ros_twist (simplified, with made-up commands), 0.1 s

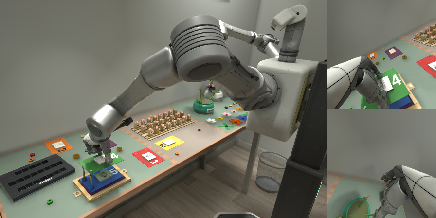R 602 -304 318, 0 0 -100, 87 -49 0, 104, tips 9 -10 133, 25 112 135, 7 113 135, -11 113 131. L 430 597 104, 0 -19 -98, -100 3 -1, 23, tips 15 -22 122, 18 -74 124, 7 -48 68, -11 -46 60. Base. Camera -181 966 569, 62 -70 -36, -73 -68 5

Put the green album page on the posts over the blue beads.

right_twist: {linear: {x: 0.000, y: 0.000, z: 0.000}, angular: {x: 0.00, y: 0.00, z: 0.00}}
right_gripper: {position: 0.104}
right_thumb: {thumb_x: 0.000, thumb_y: 0.000, thumb_z: 0.000}
right_index: {index_x: 0.000, index_y: 0.000, index_z: 0.000}
right_middle: {middle_x: 0.000, middle_y: 0.000, middle_z: 0.000}
right_ring: {ring_x: 0.000, ring_y: 0.000, ring_z: 0.000}
left_twist: {linear: {x: 0.000, y: 0.003, z: -0.009}, angular: {x: -0.03, y: 0.00, z: 0.00}}
left_gripper: {position: 0.007}
left_thumb: {thumb_x: 0.000, thumb_y: 0.000, thumb_z: 0.000}
left_index: {index_x: 0.000, index_y: 0.000, index_z: 0.000}
left_middle: {middle_x: 0.000, middle_y: 0.000, middle_z: 0.000}
left_ring: {ring_x: 0.000, ring_y: 0.000, ring_z: 0.000}
cmd_vel: {linear: {x: 0.000, y: 0.000}, angular: {z: 0.00}}
